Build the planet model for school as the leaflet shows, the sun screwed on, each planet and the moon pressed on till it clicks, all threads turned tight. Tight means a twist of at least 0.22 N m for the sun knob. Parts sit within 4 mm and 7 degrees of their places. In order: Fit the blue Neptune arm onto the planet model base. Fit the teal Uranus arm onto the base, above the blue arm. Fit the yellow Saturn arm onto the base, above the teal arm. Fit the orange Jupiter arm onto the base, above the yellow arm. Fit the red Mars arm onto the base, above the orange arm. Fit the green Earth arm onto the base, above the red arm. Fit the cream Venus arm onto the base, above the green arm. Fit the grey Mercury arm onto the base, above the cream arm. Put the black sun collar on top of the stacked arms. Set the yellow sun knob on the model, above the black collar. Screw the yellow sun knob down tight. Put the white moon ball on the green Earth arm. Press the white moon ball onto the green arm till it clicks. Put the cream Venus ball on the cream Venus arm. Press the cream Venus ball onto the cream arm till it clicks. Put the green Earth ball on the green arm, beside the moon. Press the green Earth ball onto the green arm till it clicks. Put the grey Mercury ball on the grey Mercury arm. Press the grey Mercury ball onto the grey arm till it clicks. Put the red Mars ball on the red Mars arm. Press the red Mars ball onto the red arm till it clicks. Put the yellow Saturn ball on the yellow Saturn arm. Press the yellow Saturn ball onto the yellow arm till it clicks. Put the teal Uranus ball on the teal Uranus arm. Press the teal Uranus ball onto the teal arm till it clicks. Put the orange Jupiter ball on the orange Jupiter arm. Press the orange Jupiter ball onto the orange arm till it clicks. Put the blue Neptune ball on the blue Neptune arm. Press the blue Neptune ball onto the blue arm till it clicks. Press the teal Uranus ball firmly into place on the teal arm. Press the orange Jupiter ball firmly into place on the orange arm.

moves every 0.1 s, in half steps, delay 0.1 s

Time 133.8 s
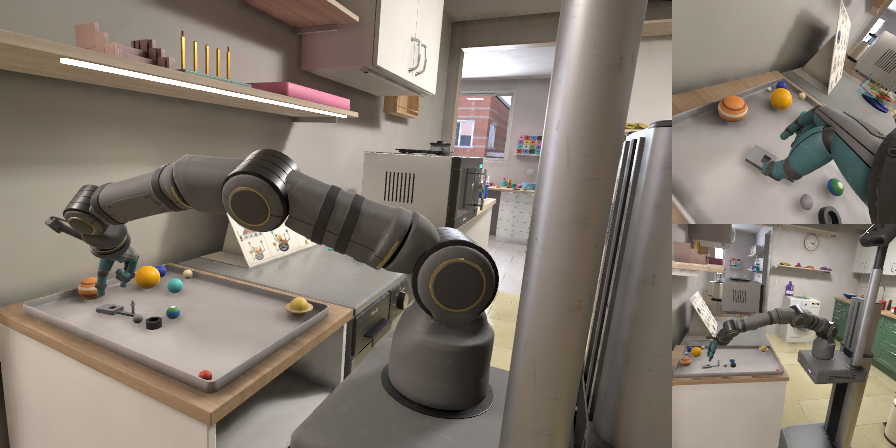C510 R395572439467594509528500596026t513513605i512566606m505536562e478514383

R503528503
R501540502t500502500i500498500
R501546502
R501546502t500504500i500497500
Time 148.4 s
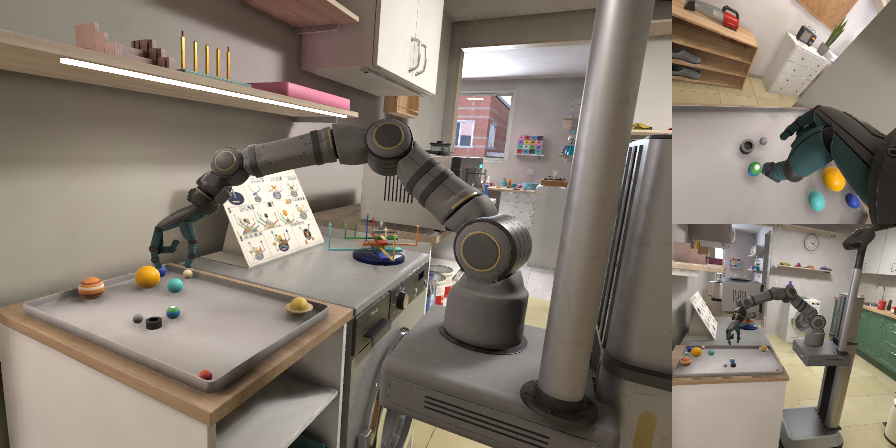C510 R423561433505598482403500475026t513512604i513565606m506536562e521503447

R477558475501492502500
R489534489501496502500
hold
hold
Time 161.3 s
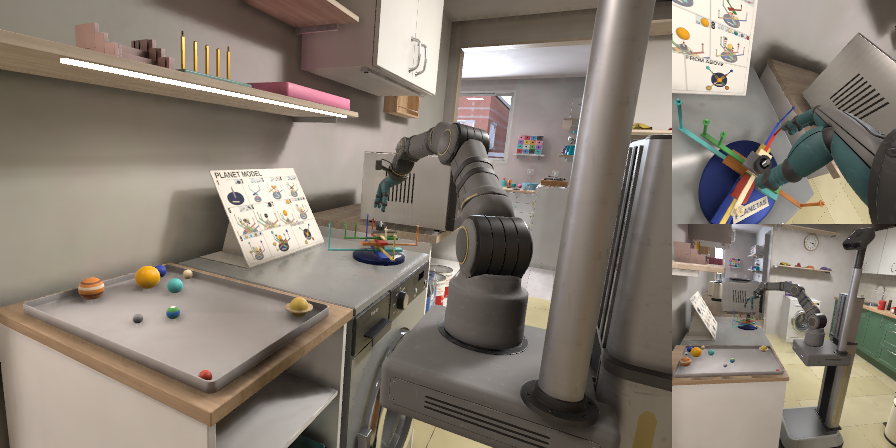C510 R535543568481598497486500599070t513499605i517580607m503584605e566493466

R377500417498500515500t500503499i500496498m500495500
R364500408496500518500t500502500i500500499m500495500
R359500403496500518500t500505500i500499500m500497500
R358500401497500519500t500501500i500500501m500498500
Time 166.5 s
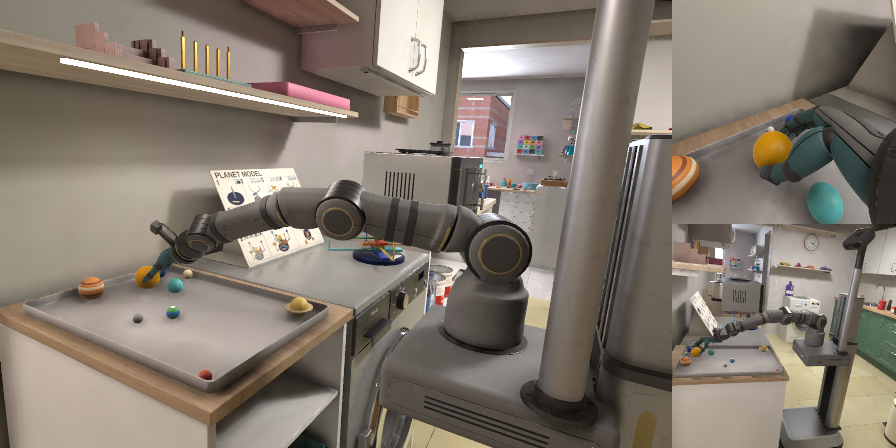C510 R396578477430571491487500599048t513509604i518569605m504568605e505527429

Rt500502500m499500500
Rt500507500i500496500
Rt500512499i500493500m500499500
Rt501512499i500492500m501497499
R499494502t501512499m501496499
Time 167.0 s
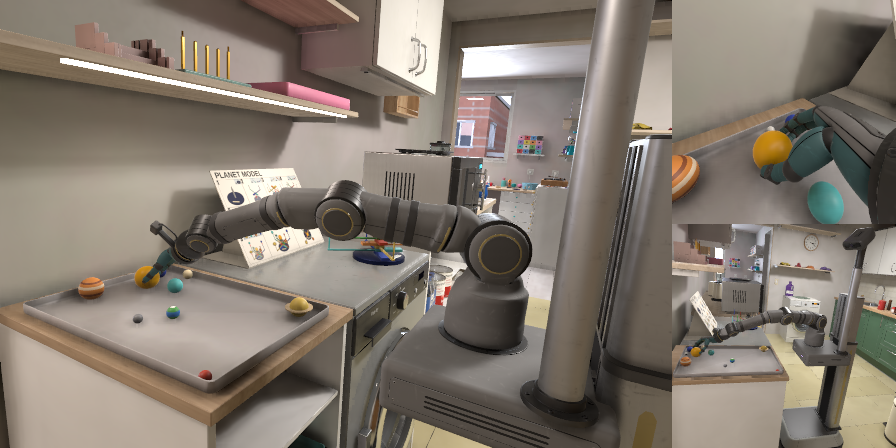C510 R396578477430571491487500599046t513510604i518569605m503568605e505527429

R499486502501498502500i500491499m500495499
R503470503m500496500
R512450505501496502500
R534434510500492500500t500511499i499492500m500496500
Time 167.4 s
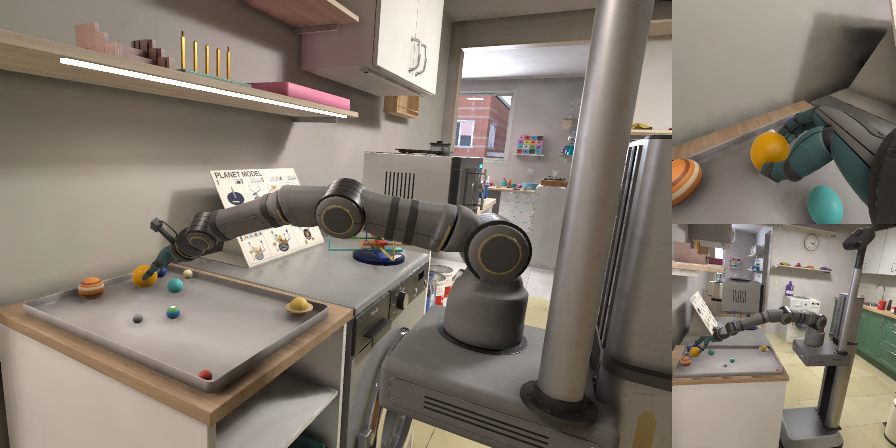C510 R396574478430570490486500599033t513517604i518562605m504564605e506524429

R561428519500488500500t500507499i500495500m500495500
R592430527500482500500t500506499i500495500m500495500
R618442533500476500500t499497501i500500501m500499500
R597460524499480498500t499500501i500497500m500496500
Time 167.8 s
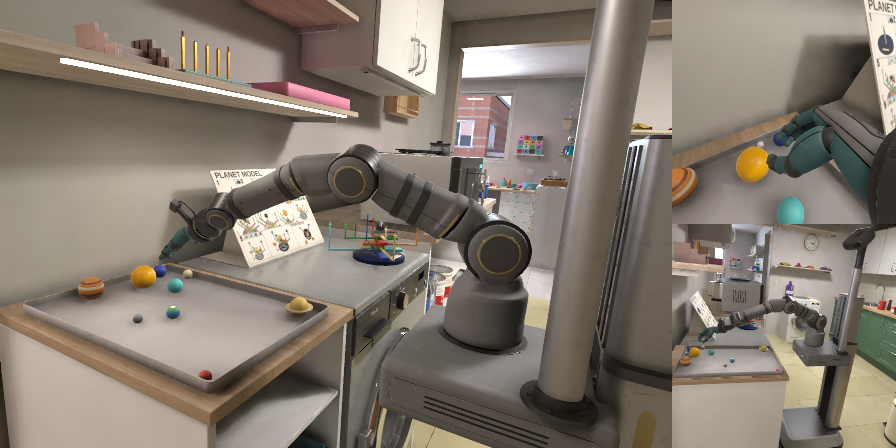C510 R408564481430570485478500598022t513524603i518557605m504559605e514504431

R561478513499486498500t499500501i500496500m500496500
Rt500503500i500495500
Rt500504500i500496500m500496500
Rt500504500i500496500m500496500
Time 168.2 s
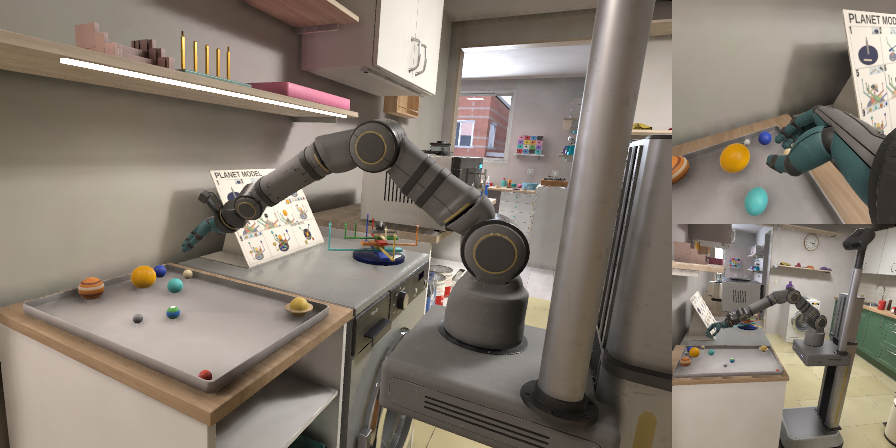C510 R415561483432571481473500596017t513524604i518553605m504555605e520497434

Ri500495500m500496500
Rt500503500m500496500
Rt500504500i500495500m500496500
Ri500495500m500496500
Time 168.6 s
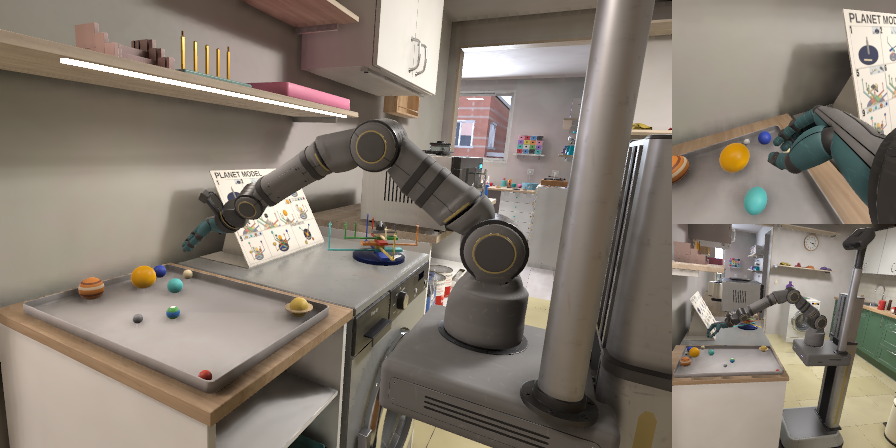C510 R415561483432571481473500596008t513528604i518548605m504550605e520497434

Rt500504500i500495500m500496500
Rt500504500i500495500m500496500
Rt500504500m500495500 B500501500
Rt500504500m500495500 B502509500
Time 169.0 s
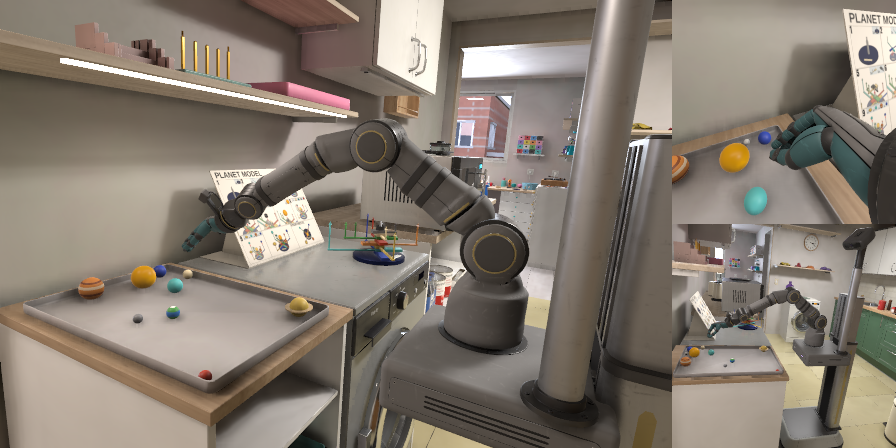C510 R415561483432571481473500596000t513533604i518543606m504545605e520497434

Rt500504500 B504524500
Rt500504499i500496499m500499500 B507539500
Rt501508497i499494498m500498499 B509550500
Rt500505498i500496498m500499499 B510554500
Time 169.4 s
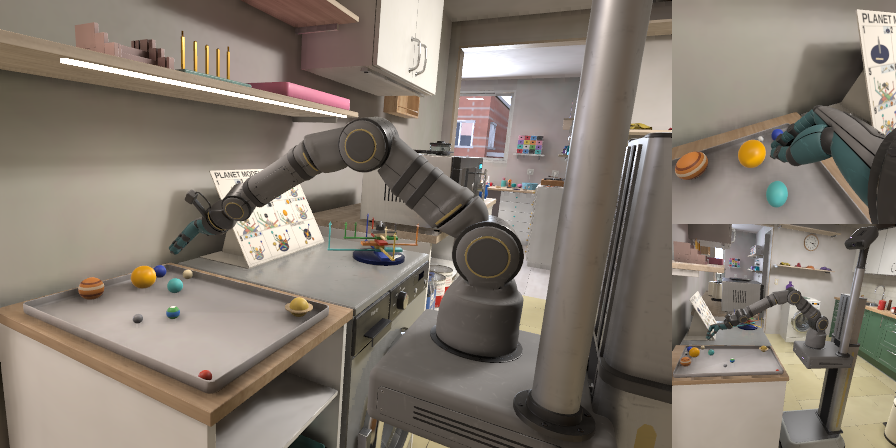C510 R407561472432571480472500596000t513535604i518542606m504542605e511497423

B510550500
Ri500497499 B508540501
B505524501
hold
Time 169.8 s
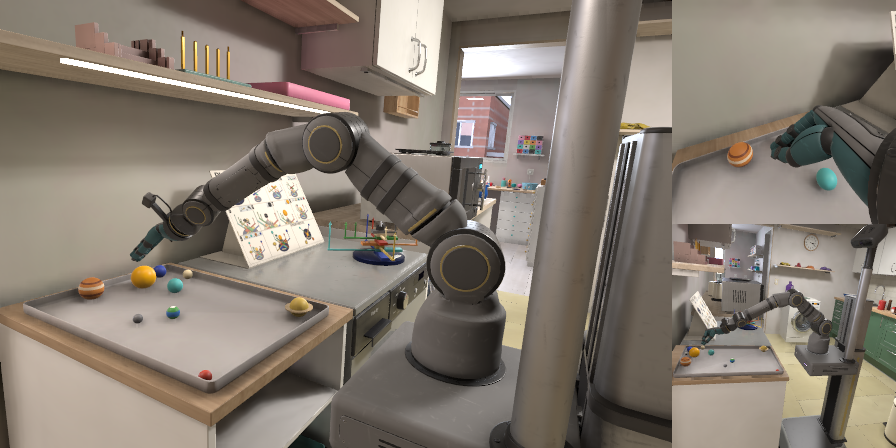C510 R395561458432571481472500596000t512534604i518541605m504542605e500497410

Rt501504499
hold
Ri500498499
hold
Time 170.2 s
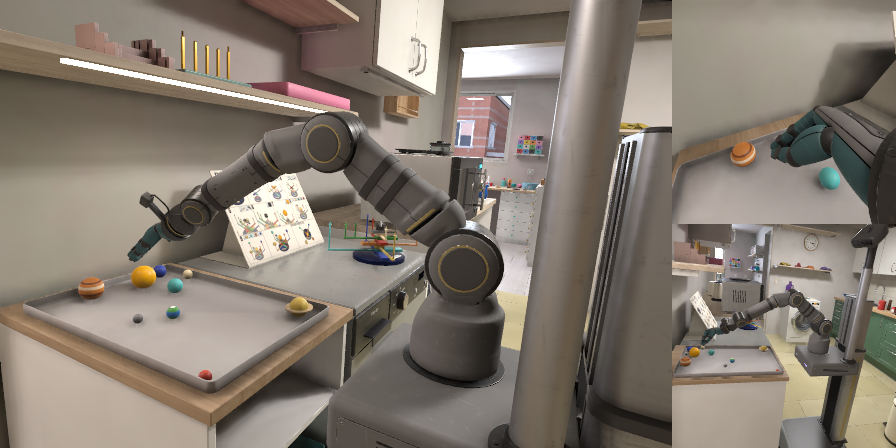C510 R396561458432571480472500596000t512534604i518541605m504542605e500497410

hold
hold
R502502514501500496500t501503499i500500499
R502506531502498491500t501502499i500502500m500501500
R504514561506498482500t500496500i500508501m500506501
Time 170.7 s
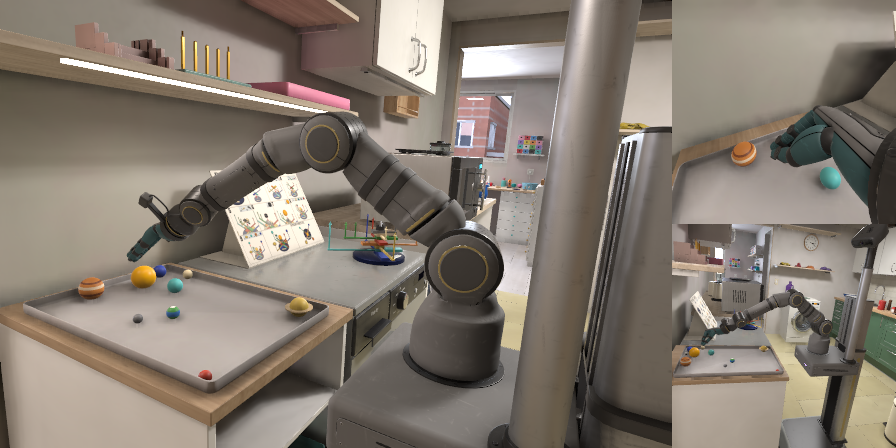C510 R396561459433571481472500596000t512534605i518540605m504542604e500498412

R506522585508496475500t500499500i501506501m500503501
R505530598509496471500t500494500i500510501m500508501
R506534595507496473500t500499500i500506500m500502500
R507534575505498480500t501494500i500511501m500507500
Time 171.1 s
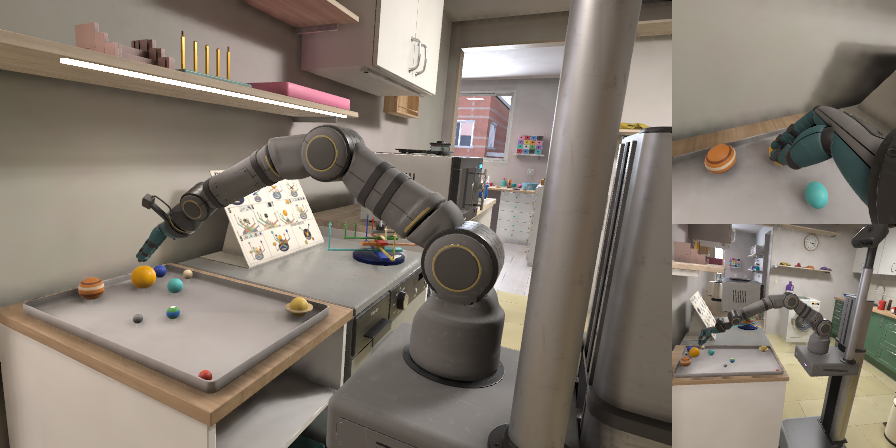C510 R396565471443580482470500596004t512530605i518546606m504548605e499507423

R506528548503500487500t501490500i500512500m500510500
R505518526502500493500t501485500i500515499m500514500
Rt500483500i499516499m500515500
Rt500482500i500518499m500517500
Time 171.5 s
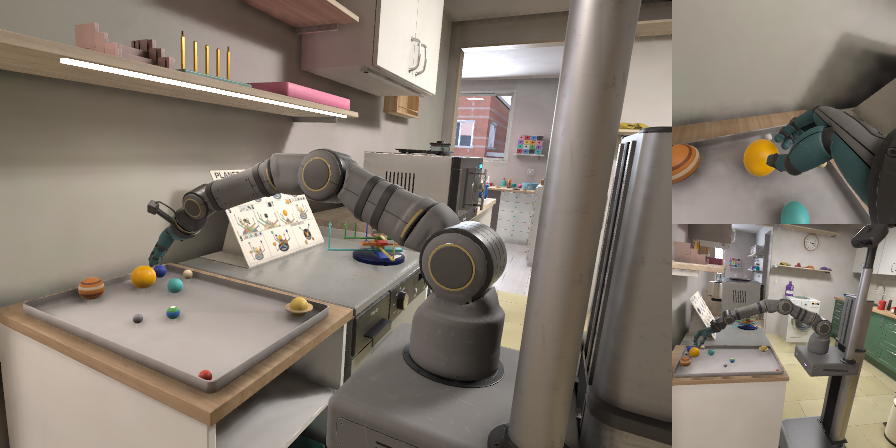C510 R397570479450585484470501595028t513519605i518560606m504559605e498513426

Rt500486500i500513500m500514500
hold
hold
hold
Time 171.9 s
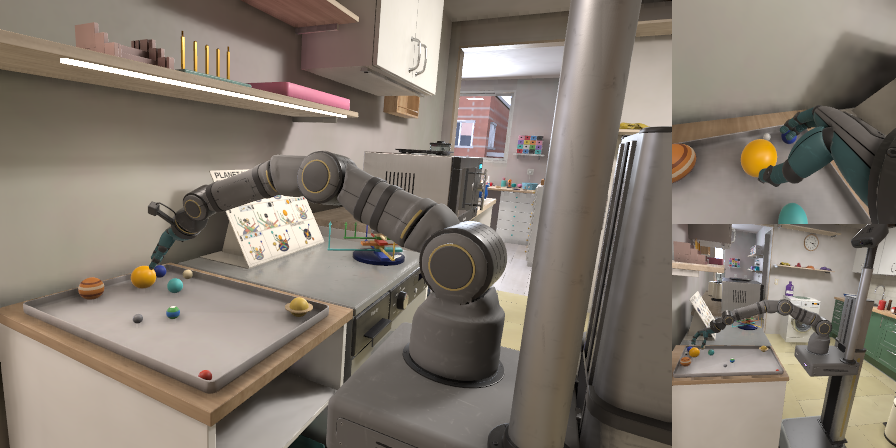C510 R397570479450585484470500595060t513503605i518576606m503575605e498513426

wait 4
R500500500
hold
hold
R495504497
R493510496
R486522493
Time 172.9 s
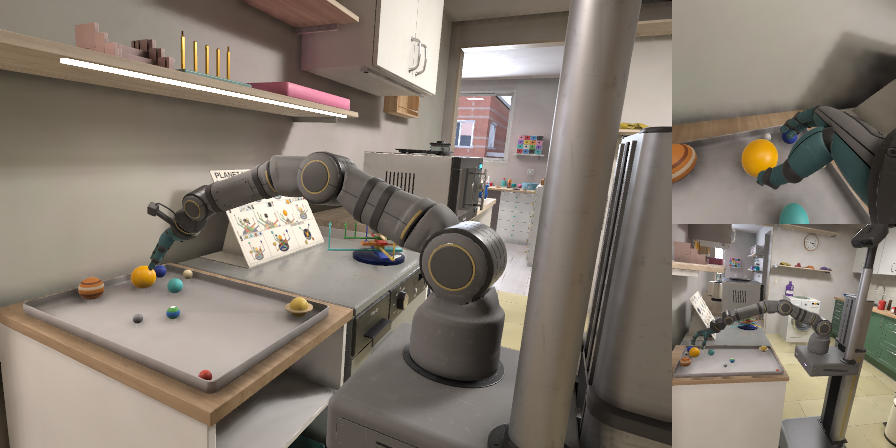C510 R397570479450585484470500595061t513502605i518576606m503576605e498514426

R481532491t500502500i500499500m500499500
R477540490t500503500
R477538492t500501500m500498500
R482530494t500504500i500496500m500495500
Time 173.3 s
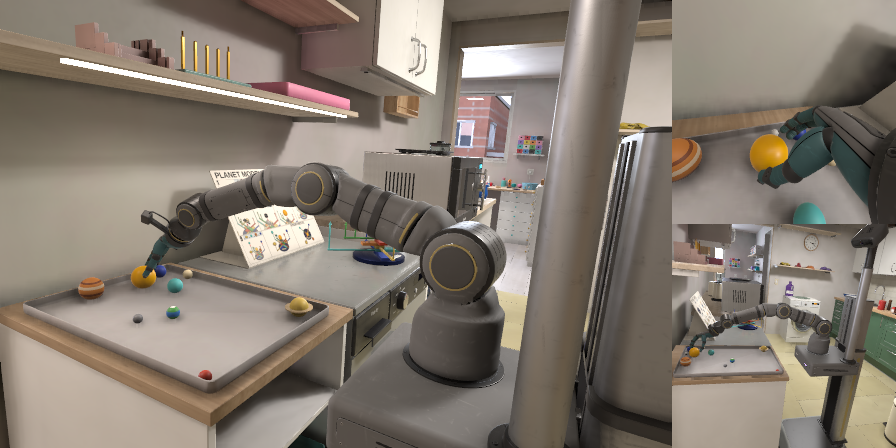C510 R393576478450585484470500595058t513504605i518575606m503575605e495520426

R489520497t500504500m500495500
R493510498t500504500i500496500m500495500
Rt500504500i500496500m500495500
Rt500504500i500496500m500500499
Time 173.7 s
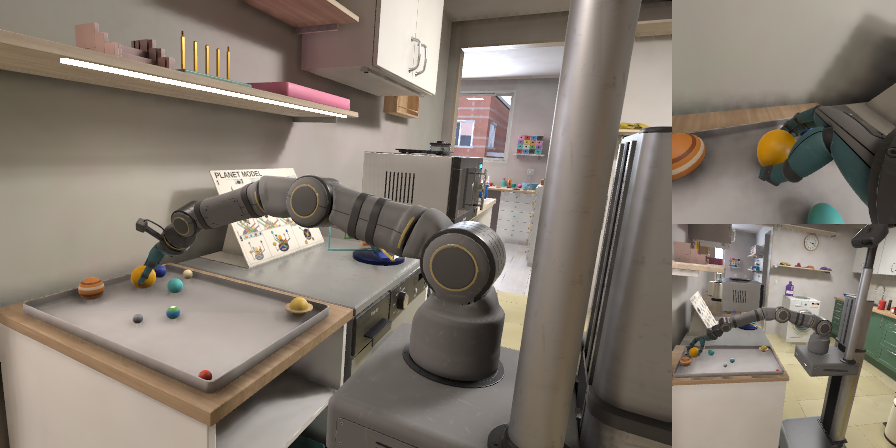C510 R392579477450585484470500595050t513507605i518570606m503570606e494523425

Rt500499500i500496500m500501500
Rt500501500i499500500m500499500
Rt500505500i500498500m500497500
Rt501510499i500495499m500495499
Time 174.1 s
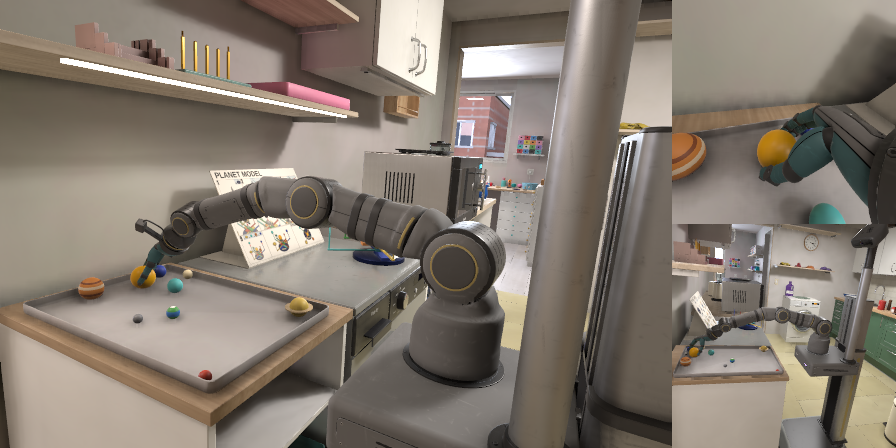C510 R392579477450585484470500595049t513507605i518569606m503569605e494523425

Rt501512499i500493499
R502494501
R503484503501500502500t500512499i500493499m500495499
R509466504
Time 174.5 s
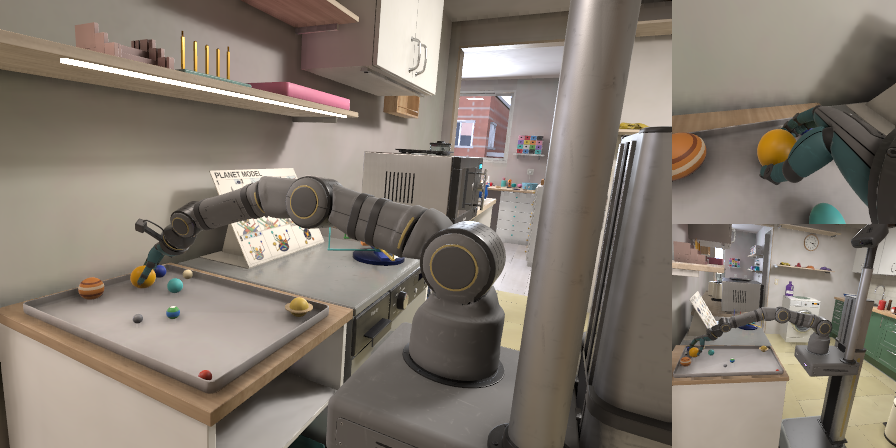C510 R392578477450585484470500595047t513509604i518568605m503569605e494523425

R519448501501496502500
R542434501500492500500
R573424502500484500500
R606426501500476500500
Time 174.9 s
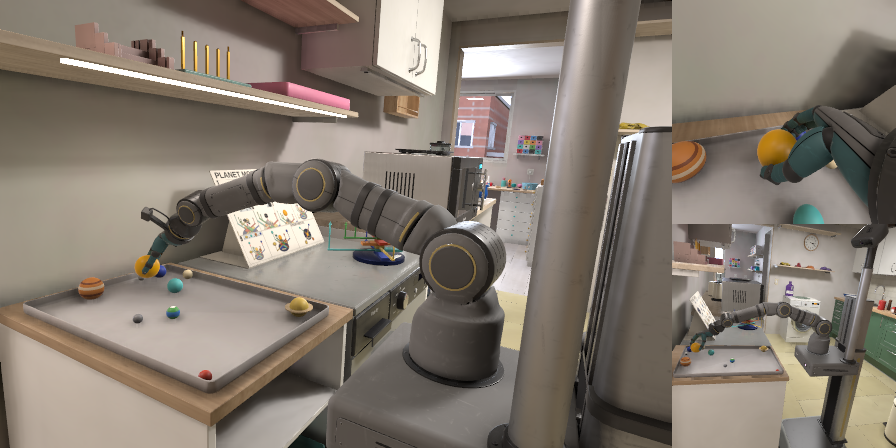C510 R397569477449584483467500594047t513509604i518568605m503568605e499511426

R636432499499468498500
R657440498499464498500
R666442496499460498500
R670444495500460500500
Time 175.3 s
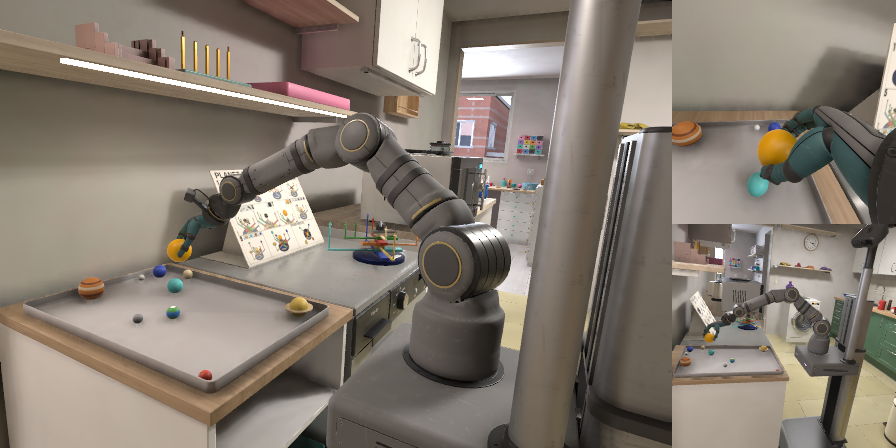C510 R419560478453585474451500587047t512509604i518568605m503568605e521493433

R670442495500458500500e690472545
R664444496500460500500
R650446498500462500500
R624454499500468500500
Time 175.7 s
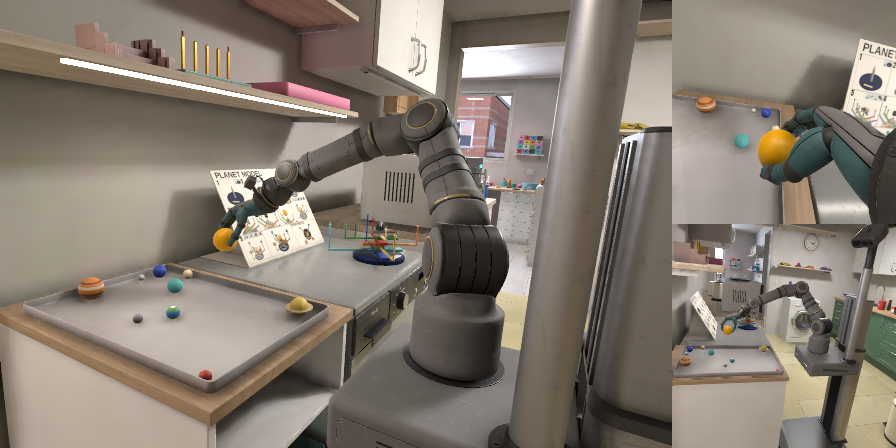C510 R446552477460585466434499575047t512509604i518568605m503568605e549489438

R593464498498476501500
R560478499498484501500
R532488502
hold
